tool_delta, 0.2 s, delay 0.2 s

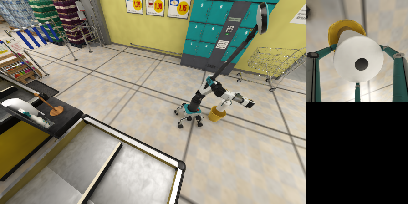R 1335 1471 1190, 24 96 12, 87 -27 42, 137, tips 0 -76 201, 63 39 201, -63 39 201. Base. Camera 1980, 0 77 64, 100 0 0

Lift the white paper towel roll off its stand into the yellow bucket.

R500494515500500500485t498529502i447476496m558472495 B500500500
